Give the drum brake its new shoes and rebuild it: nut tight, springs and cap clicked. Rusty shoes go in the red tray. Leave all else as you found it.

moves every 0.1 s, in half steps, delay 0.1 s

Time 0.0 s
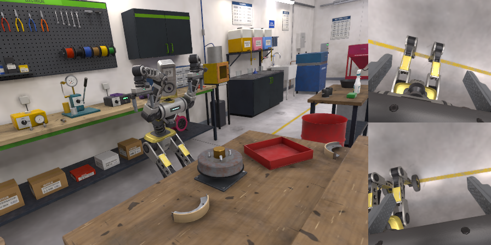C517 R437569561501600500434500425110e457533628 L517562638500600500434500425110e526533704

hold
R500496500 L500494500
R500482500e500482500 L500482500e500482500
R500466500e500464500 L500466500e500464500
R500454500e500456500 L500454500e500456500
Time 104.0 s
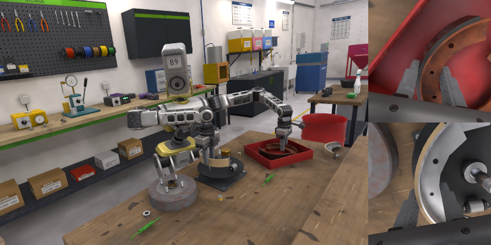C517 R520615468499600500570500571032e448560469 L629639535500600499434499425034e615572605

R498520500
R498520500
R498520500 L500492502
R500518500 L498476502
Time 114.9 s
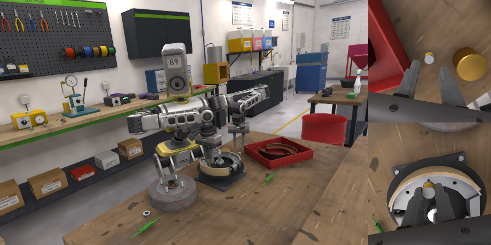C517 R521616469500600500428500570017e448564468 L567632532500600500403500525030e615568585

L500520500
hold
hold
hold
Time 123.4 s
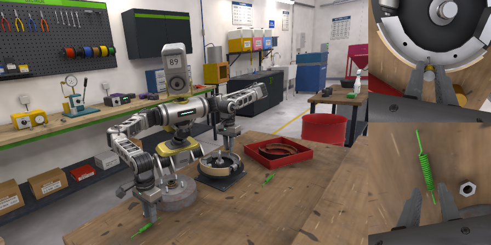C517 R461635408500600500428500570026e424577469 L546616495500600500428500569017e597556546

L498500496498502500500
hold
hold
L500506500
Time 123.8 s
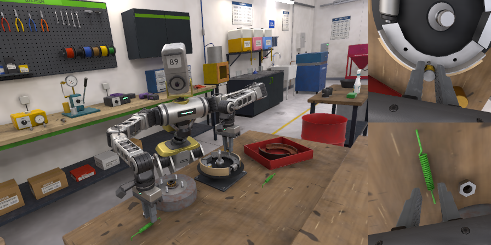C517 R461635408500600500428500570026e424577469 L546616495500600499429501570017e597556546

L500512500502498502500
L500514500
L500512500500500500500
L500508500
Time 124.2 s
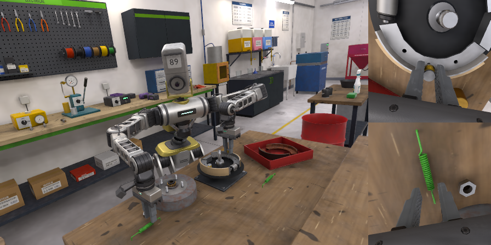C517 R461635408500600500428500570026e424577469 L546619495499600500428500570017e597558545

hold
hold
hold
L500506500
L500512500
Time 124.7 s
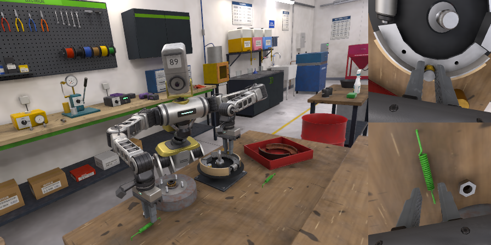C517 R461635408500600500428500570026e424577469 L546620494500600500428500570017e597558545

L500516502
L500514500
L500508500
L500504500500500500510
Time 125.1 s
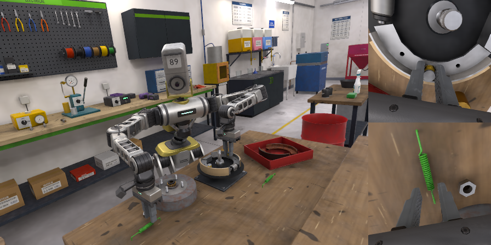C517 R461635408500600500428500570026e424577469 L546622495500600500428500570017e597559545

L500504500500500500508
hold
hold
L500498500
L500490500
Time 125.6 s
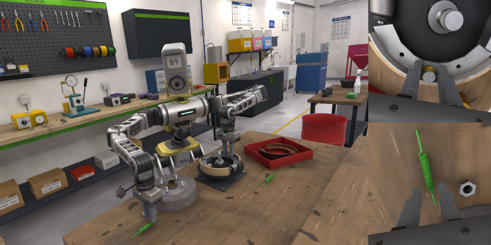C517 R461635408500600500428500570026e424577469 L546622495500600500428500570025e597559545

L500480500
L500478500
L500478500
L504486502
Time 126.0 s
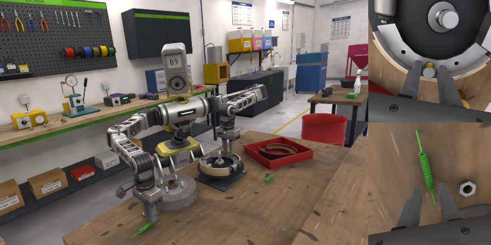C517 R461635408500600500428500570026e424577469 L546619495500600500428500570025e597558546

L506494504
hold
hold
L500500500500500500475
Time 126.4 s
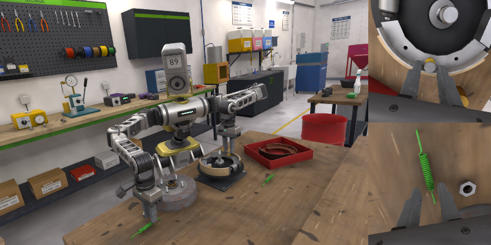C517 R461635408500600500428500570026e424577469 L547617495500600500428500570025e598557546

hold
hold
hold
hold
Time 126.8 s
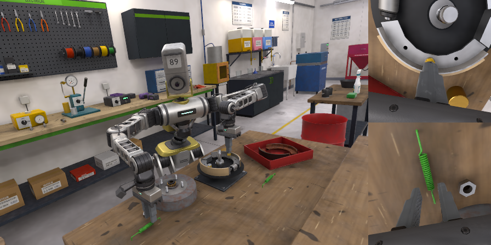C517 R461635408500600500428500570026e424577469 L547617495500600500428500570000e598557546

L500506500
L500514500
L500520500
L500528500
L500536500e500510496
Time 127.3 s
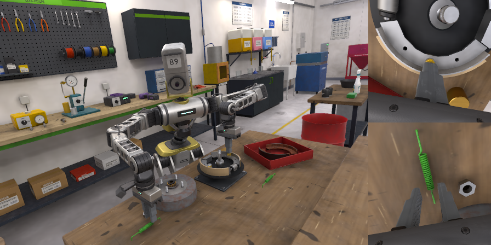C517 R461635408500600500428500570026e424577469 L547618495500600499428501570000e598558546

L500542500
L500542500
hold
L500530500
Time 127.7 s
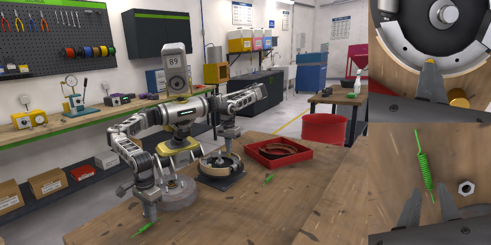C517 R461635408500600500428500570026e424577469 L547618495500600498428501570000e598558546

L500518500
L500506500
L500496500
L500494500
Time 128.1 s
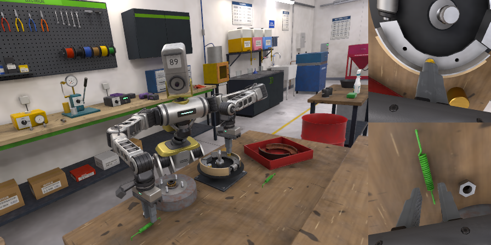C517 R461635408500600500428500570026e424577469 L547618495500600500428500570000e598558546

hold
hold
hold
R492510494 L506498496
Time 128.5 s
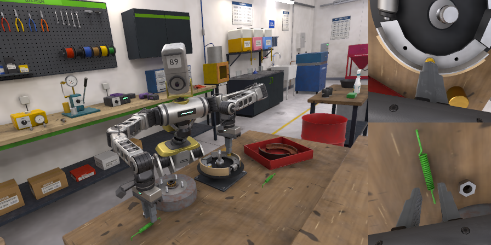C517 R461635408500600500428500570026e424577469 L547618495500600500428500570000e598557546

R486520490500502500500 L516494488
R490528492 L539494475
R496528498 L559498462500500500526
R498520500 L571508452e504508502
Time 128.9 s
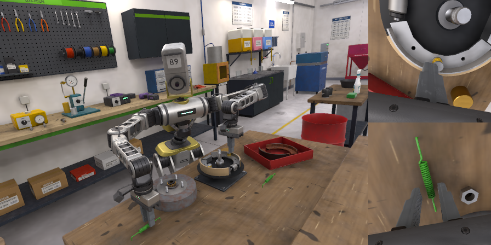C517 R460639406500600500429500570026e424579469 L553617491500600500428500570000e599559547

R498508500500500500483 L576516448
L573528450
R500500500 L571544452
L569552452
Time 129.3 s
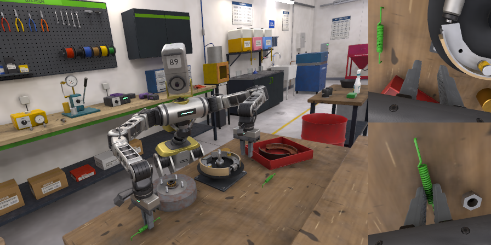C517 R459641407500600500429500570012e424580469 L569621481499600500428499570026e599564546

R500498500 L567552456
R500490500 L563548460
R502476500 L555542464
R512460508 L539530473e485512480
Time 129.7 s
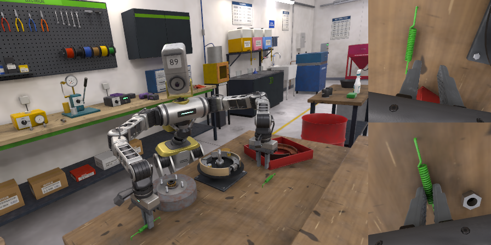C517 R459640407500600500429500570012e424579469 L583632471499600500428499570026e597571541

R523448519500500500494 L523518483e488506486
R543442537500500498494 L510506492
R563442552500500498494
R574452560e502470502
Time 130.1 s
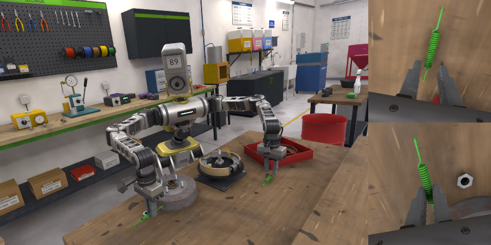C517 R467628412500600500429501570011e422573470 L588636468500600500428500570026e595572540

R580464564500500500500 L500500500
R582472566
R582476568
R582478568500500498500 L500500500
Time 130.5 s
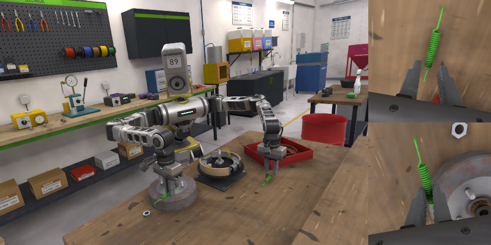C517 R484621427500600499429501570011e426569469 L588636468500600500428500570026e595572540

R584480566
R584480566
R582480568
R582482568
